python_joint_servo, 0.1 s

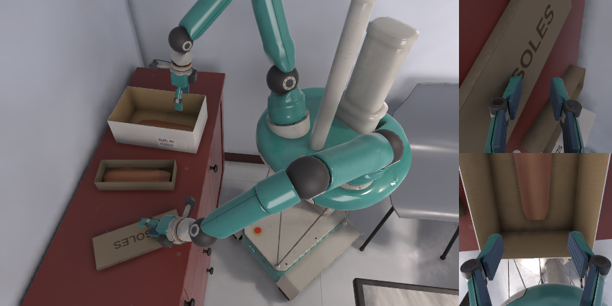R joints 18 -1 121 -29 51 46, 357 -378 170, 7 -8 -99, -75 -67 0, 76. L joints -11 66 73 68 26 -25, 673 -97 43, 38 -72 -57, 27 -51 82, 35. Torso joints 506. Camera 744 375 910, -39 -49 -78, -78 62 0
right.servo_j([0.314, -0.015, 2.116, -0.505, 0.893, 0.808])
right.gripper.move(0.076)
left.servo_j([-0.192, 1.149, 1.277, 1.182, 0.449, -0.432])
left.gripper.move(0.035)
torso.move(0.506)

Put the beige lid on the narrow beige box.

left.servo_j([-0.180, 1.136, 1.325, 1.242, 0.443, -0.508])
left.gripper.move(0.036)
